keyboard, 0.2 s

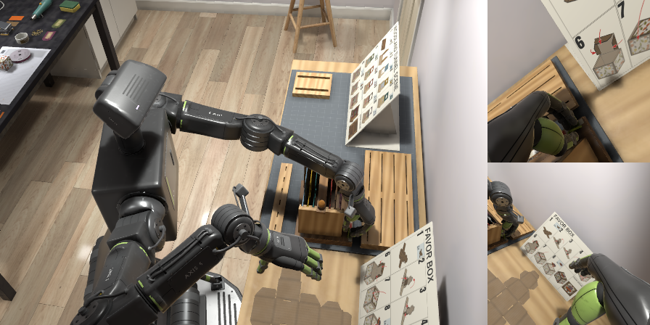R 29 949 553, 0 100 0, 100 0 7, 96, tips 15 -12 123, 21 106 124, 4 106 125, -13 107 122, -28 104 102. L 235 1269 857, -38 92 2, -91 -38 17, 9, tips 15 -35 124, 24 -59 125, 6 -58 126, -10 -41 63, -22 -40 57. Base. Camera 1332, -5 74 67, 100 7 0

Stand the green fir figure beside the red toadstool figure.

L> r30 x1 ring 1 0 1 little 0 0 2
